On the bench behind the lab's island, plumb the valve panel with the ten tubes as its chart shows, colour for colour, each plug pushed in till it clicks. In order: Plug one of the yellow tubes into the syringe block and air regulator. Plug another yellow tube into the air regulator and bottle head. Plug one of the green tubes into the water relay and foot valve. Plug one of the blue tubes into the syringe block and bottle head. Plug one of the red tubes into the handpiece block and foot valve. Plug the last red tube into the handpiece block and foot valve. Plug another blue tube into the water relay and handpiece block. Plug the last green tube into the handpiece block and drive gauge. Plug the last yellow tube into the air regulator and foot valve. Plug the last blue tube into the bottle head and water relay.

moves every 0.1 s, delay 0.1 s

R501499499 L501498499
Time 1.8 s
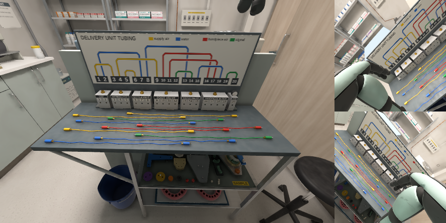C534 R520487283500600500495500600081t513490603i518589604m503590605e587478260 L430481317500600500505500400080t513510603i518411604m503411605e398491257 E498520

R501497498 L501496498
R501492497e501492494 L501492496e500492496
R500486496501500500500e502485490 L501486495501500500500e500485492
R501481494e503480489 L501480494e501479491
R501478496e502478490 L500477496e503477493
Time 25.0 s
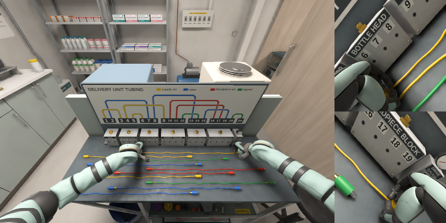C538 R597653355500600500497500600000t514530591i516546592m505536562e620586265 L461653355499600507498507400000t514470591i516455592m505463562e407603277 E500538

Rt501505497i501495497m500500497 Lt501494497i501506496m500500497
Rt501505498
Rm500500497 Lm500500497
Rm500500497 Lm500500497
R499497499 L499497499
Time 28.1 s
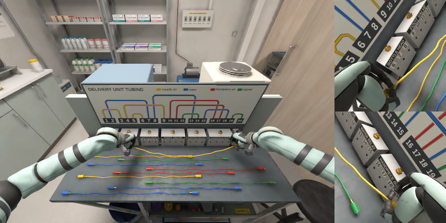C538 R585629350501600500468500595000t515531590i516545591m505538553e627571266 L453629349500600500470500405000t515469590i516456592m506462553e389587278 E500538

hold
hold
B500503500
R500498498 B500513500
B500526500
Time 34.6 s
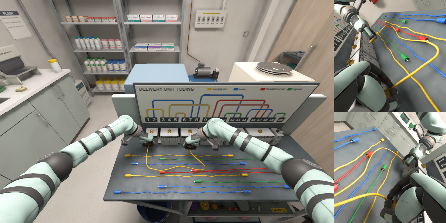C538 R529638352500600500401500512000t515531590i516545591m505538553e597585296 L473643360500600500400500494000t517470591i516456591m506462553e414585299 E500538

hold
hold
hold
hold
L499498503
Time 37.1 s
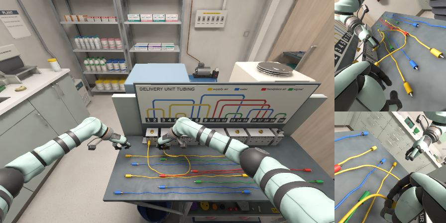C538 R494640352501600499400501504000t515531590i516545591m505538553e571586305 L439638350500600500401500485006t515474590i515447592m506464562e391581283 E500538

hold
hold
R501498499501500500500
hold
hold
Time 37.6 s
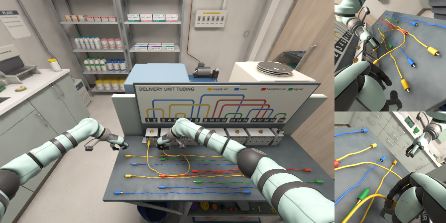C538 R493642353500600500400500504000t515531590i516545591m505538553e568586305 L437638350500600500401500484006t515474590i515447592m506464562e389581282 E500538

hold
L502498499
R502498499 L503498499
hold
hold
hold
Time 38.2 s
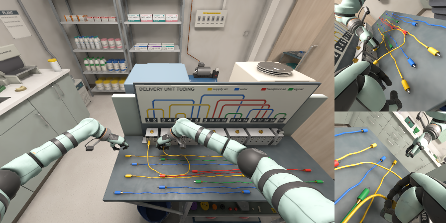C538 R493642353500600500400500504000t515531590i516545591m505538553e568586305 L438638350500600500401500484006t515474590i515447592m506464562e389581282 E500538

R502500501
R503501503
R502501503
R502500503
R501498502
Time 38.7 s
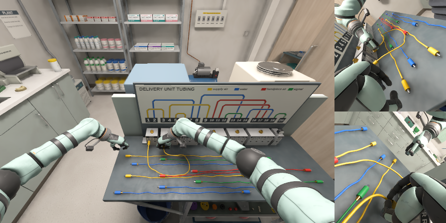C538 R494643355500600500400500504000t515531590i516545591m505538553e567586305 L438638350500600500401500484006t515474590i515447592m506464562e389581282 E500538

R501498502
R501498502
R501498503
R500498503
R499498504
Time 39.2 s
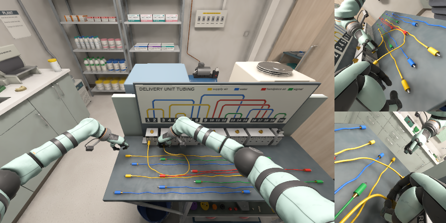C538 R494642357500600500400500504000t515531590i516545591m505538553e566586305 L438638350500600500401500484006t515474590i515447592m506464562e389581282 E500538

R500499507
R502499509
R503499511
R503499512
R503499510
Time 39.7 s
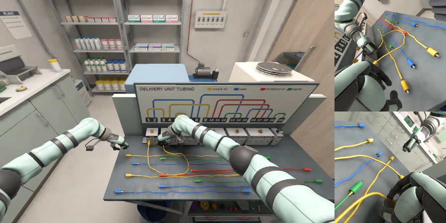C538 R493643361500600500400500504000t517531590i516545591m505538553e562585308 L438638351500600501401500484006t515474590i515447592m506464562e389581284 E500538

hold
hold
R503499507
R503499503
R503499500
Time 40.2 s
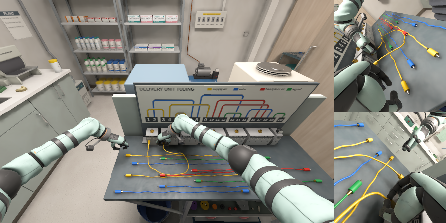C538 R493643361500600501400500504000t517531590i516545591m505538553e561585308 L438638351500600501401500484006t515474590i515447592m506464562e390581284 E500538

R502499499
hold
hold
hold
R502499498t499505498
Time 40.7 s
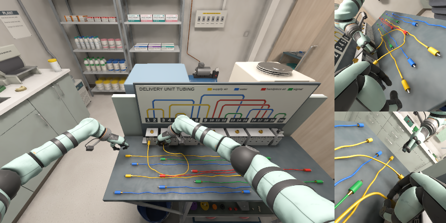C538 R493642359500600500400500504000t516531590i516545591m505538553e563585306 L438638350500600500401500484006t515474590i515447592m506464562e389581283 E500538

R502499496t499503499i500498499m500500502
Rt499498500i499504500m500500505
R502497497t500495501i499507500m500499509
R504490495500501501500t500495501i499507500 L501497498500497500500
R508483495500503501500i499505500 L502497498500494500500
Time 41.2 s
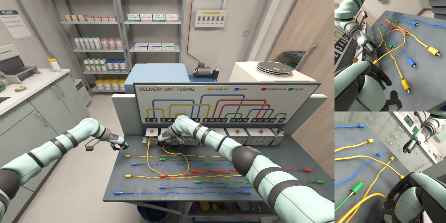C538 R494642358500600500400500504002t515528590i515550591m505537559e564585306 L438638350500600500401500484006t515474590i515447592m506464562e389581282 E500538

R521485495500509500500 L503496498500490500500
R534491495500515500500m500500501 L503496498500486500500
R541495495500518500500 L503496498500484500500
R542496495499518500500 L503496498500483500500
R541497496499518501500 L503496499500483500500
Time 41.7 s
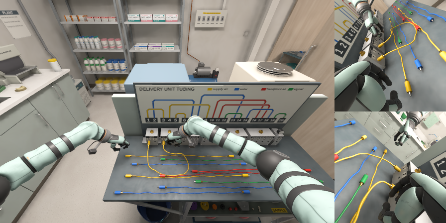C538 R509637356500600500404500528007t515526591i515553591m505537562e582585302 L439637350500600500408500460006t515474590i515447592m506464562e386580279 E500538

R541497496500518500500 L503497499500483500500
R541498496500518500500 L502498498500483500500
R541499496500518500500 L502498498500483500500
R541499496500518500500 L503498498500484500500
R541498495500518500500 L503499498500484500500
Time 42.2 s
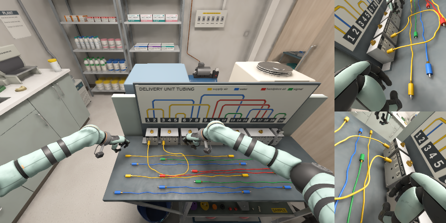C538 R532636355500600500420500560007t515526591i515553591m505537562e602584292 L440636349500600499426500433006t515474590i515447592m506464562e383579275 E500538

R541498496500518500500 L503499498500483500500
R541499496500518500500 L502499498500483500500
R541500496500518500500 L502499499500483500500
R540500496500518499500 L503499499500483501500
R540500496500518499500 L503500498500483501500
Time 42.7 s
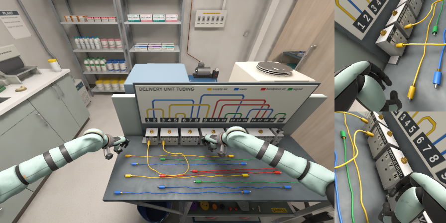C538 R555636353499600500446499584007t515526591i515553591m505537562e615582280 L441636349500600499451499413006t515474590i515447592m506464562e383581273 E500538

R541500496500518500500 L502501498500483500500
R541501496500519500500 L502502498501483500500
R540502495500518499500 L502502499501483500500
R539503495500518499500 L503502498500484500500
R537503496500517500500 L502503498500485500500
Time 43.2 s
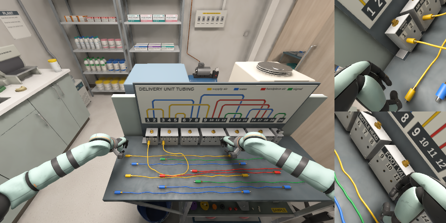C538 R578638352500600500478500598007t515526591i515553591m505537562e622579269 L442638349500600500482500402006t515474590i515447592m506464562e386588272 E500538

R530503497500513500500 L501502499500488500500
R520502498500509499500 L501501499500492500500
R510500499500505499500
R502498499
hold
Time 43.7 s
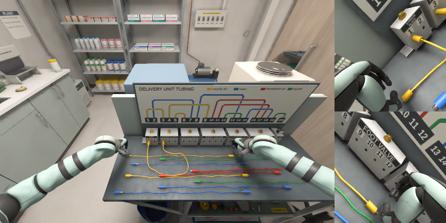C538 R590639351500600500497500600007t515526591i515553591m505537562e625578264 L443639349500600500498500400006t515474590i515447592m506464562e390592272 E500538

hold
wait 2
R499499499 L499499499
R498499499 L498500499
hold
hold
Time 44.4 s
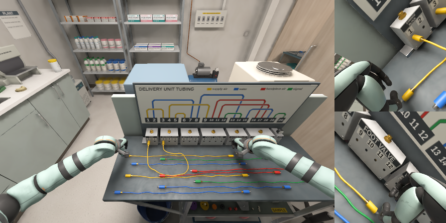C538 R589639351500600500497500600007t515526591i515553591m505537562e625578264 L443639349500600500498500400006t515474590i515447592m506464562e390592272 E500538

hold
R497503499 L503503499500499500500
R493509498 L507509499
R489515498 L510515499
R488518498 L512518499501499500500
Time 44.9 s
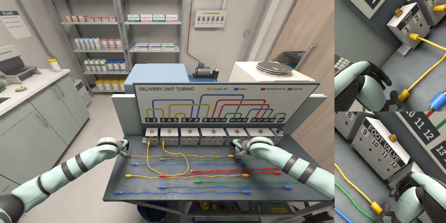C538 R587642351500600500497500600007t515526591i515553591m505537562e624580264 L445642349500600499499499400006t515474590i515447592m506464562e391594272 E500538

R491518498 L509519498
R495517498 L505518498e507506501
R498514498 L502514499
R499509499 L500509499
R499504499 L499504499
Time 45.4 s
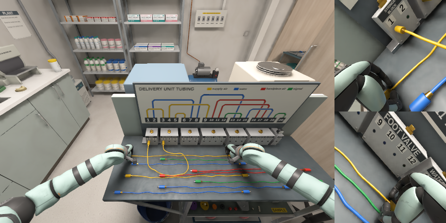C538 R584652350500600500496500600007t515526591i515553591m505537562e620587264 L448652348500600500500500400006t515474590i515447592m506464562e396599272 E500538

hold
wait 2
Rt500505500i501495500 Lt500496500i501505500
hold
Li501505500
Rt499503500i500495500 Lt500497500i501505500
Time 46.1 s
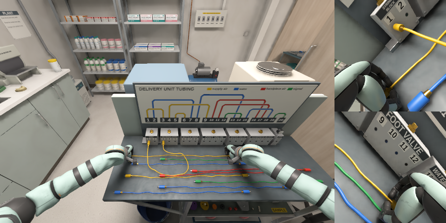C538 R584653350500600500497500600002t515529591i515550592m505537562e619588264 L448653349500600500500500400002t515472590i515451592m506464562e396599272 E500538

Ri500495500 Li500505500
Rt500503500 Lt500497500i500505500
Rt500500499i500498499 Lt500499499i500502499
Rt501504498i501496498m500500499 Lt500496498i501505497m500500498
Rt501506496i501493496m500500497 Lt500494497i501506496m500500497
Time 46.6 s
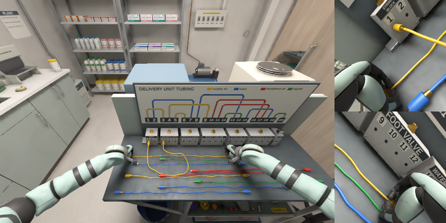C538 R584653350500600500497500600000t514531591i515546592m505537562e619588264 L448653349500600500500500400000t515470591i516455593m506464562e396599272 E500538

Ri501494497
Rm500500497 Lm500500497
Rm500500497 Lm500500497
hold
Rm500500497 Lm500500497
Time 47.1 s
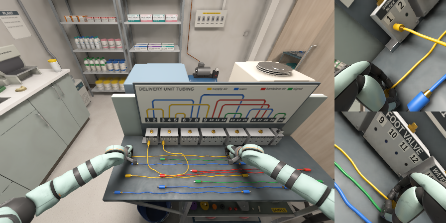C538 R584653350500600500497500600000t515531590i516545592m506537558e619588264 L448653348500600500500500400000t515469590i516455592m506463558e396599272 E500538

R499493499 L501494499
R496485498 L503485498
R491476498501497500500m500500498 L500475498500503500500m500500498
R486467499500491500500 L493467498500508500500
R482463500500487500500 L487463499500513500500
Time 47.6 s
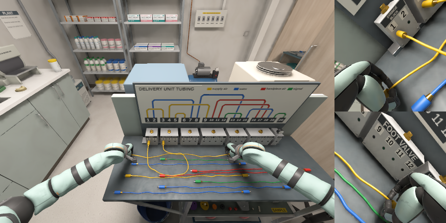C538 R582647350500600501495499600000t515531590i516545592m506537555e620586264 L448647348500600500498500400000t515469590i516455592m506463555e394597272 E500538

R479463501500485500500m500501498 L483463500500516500500m500499499
R481469501500485500500 L483468501500515500500
R486477501500489501500 L486477501499511500500
R492485500500493501500 L492485500500506500500
hold
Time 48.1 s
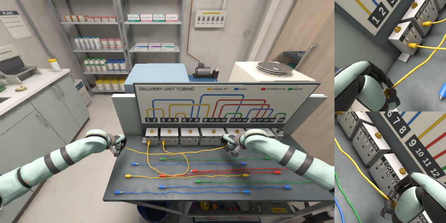C538 R572630351500600501470499595000t515531590i516545592m506538553e624576269 L441630348499600500473500404000t515469590i516455592m506462553e383583273 E500538

L500497499500501499500
hold
R500498499
B500499500
B500491501
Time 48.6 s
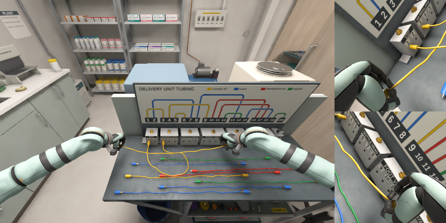C538 R572629350499600500468499595000t515531590i516545592m506538553e624575270 L440629349500600500471500404000t515469590i516455592m506462553e382581272 E500538

L500499499 B499476501
L504498499500500501500 B498463502
B498458502
B499461502
B499474501
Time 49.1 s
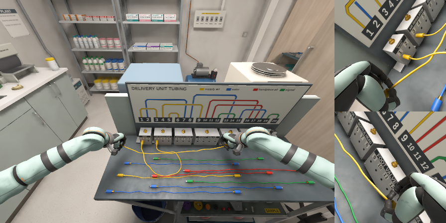C538 R573629350500600501468499595000t515531590i516545592m506538553e626575269 L442629349500600500470500404000t515469590i516455592m506462553e384581273 E500538

hold
hold
hold
hold
hold
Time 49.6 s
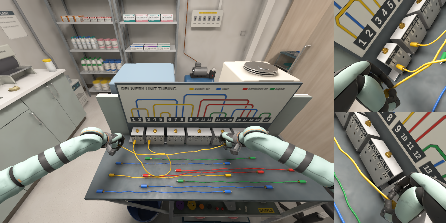C538 R571628351500600501468499595000t515531590i516545592m506538553e625575270 L440630349501600500471500404000t515469590i516455592m506462553e383581272 E500538

hold
hold
hold
hold
hold
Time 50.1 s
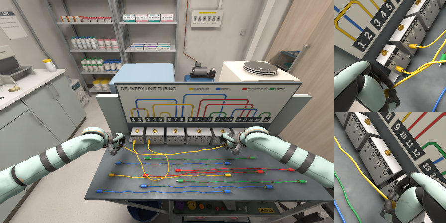C538 R571629350499600501468499595000t515531590i516545592m506538553e623575270 L440629349499600500471500404000t515469590i516455592m506462553e381581272 E500538

hold
hold
hold
hold
R498499499500497500500 L505499499500503500500
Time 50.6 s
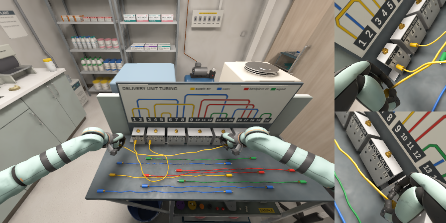C538 R572629350499600501468499595000t515531590i516545592m506538553e624575270 L440629349500600500471500404000t515469590i516455592m506462553e382581272 E500538

R494500499500494500500 L510500500500508500500
R491501500500490500500 L517501500500512500500
R488502501500486500500 L523502500500516500500
R487503500500484500500 L526503501500518500500
R487503500500484500500 L527503501500518499500
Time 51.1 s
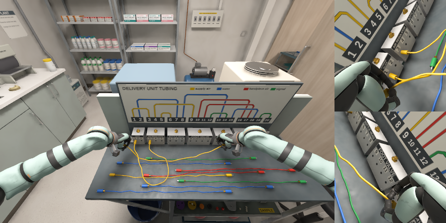C538 R568630351500600500454500589000t515531590i516545592m506538553e623575272 L448630349500600500454500411000t514469590i516455592m506462553e385582276 E500538

R486502500500483500500 L526502501500518499500
R486502500500483500500 L526503500500518500500
R486503500500484500500 L526503500500518500500
R486503500500484500500 L526502500500518499500
R487502500500483500500 L526502500500518499500
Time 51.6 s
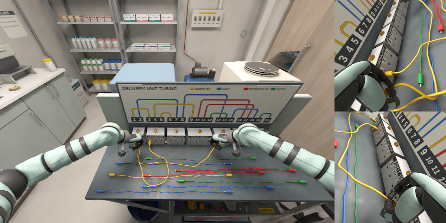C538 R560633351500600500428500570000t515531590i516545592m506538553e619576277 L463633350500600500426500433000t514469590i516455592m506462553e392583285 E500538

R487502500500483500500 L526503501500518500500
R486503500501484500500 L526503501500518500500
R486503500501484500500 L526502500500518500500
R486503500500484500500 L526502500500518500500
R486502500500484500500 L526503500500518499500
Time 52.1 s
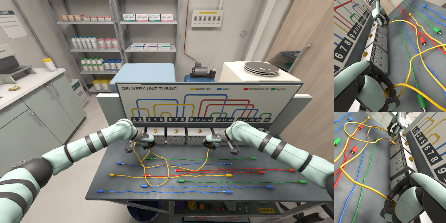C538 R553635352500600501410500543000t515531590i516545592m506538553e614579283 L477635351500600499407500462000t514469590i516455592m506462553e403584293 E500538

R487502500500484499500 L525503501501518499500
R488502500500485499500 L523504502501516500500
R490501499500488500500 L516510504500511500500
R493500499500492500500 L508513507500506500500
R496499499 L503508504
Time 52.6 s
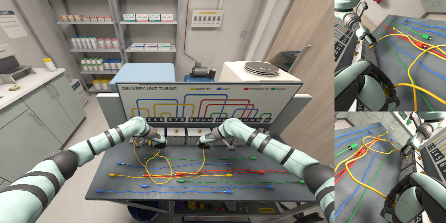C538 R546637352500600500401500516000t515531590i516545592m506538553e606581289 L490639353500600499400500492000t514469590i516455592m506462553e418585300 E500538

L500501500
hold
hold
hold
hold
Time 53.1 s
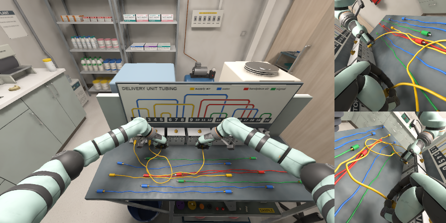C538 R545637352500600500401500513000t515531590i516545592m506538553e606581290 L491642354500600499400500494000t514469590i516455592m506462553e421586301 E500538

R500499499
R501499499
hold
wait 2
L497501500501499500500
L495504500501497500500
